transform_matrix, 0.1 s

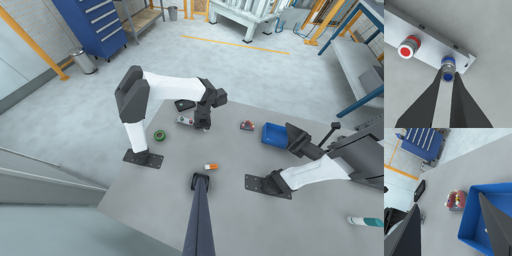R 316 -360 981, 70 67 -27, 35 -64 -69, 75. L 303 55 921, -1 1 -100, 22 -97 -1, 17. Camera -93 15 1481, 52 11 -85, 22 -98 0
right matrix: 0.627 0.347 0.697 0.316 -0.386 -0.639 0.665 -0.360 0.676 -0.687 -0.266 0.981; gripper: 0.075
left matrix: 0.975 0.223 -0.010 0.303 0.223 -0.975 0.011 0.055 -0.007 -0.013 -1.000 0.921; gripper: 0.017

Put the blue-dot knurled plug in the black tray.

right matrix: 0.627 0.347 0.698 0.316 -0.386 -0.639 0.665 -0.360 0.677 -0.686 -0.266 0.981
left matrix: 0.973 0.232 -0.010 0.303 0.232 -0.973 0.010 0.055 -0.007 -0.012 -1.000 0.921; gripper: 0.013
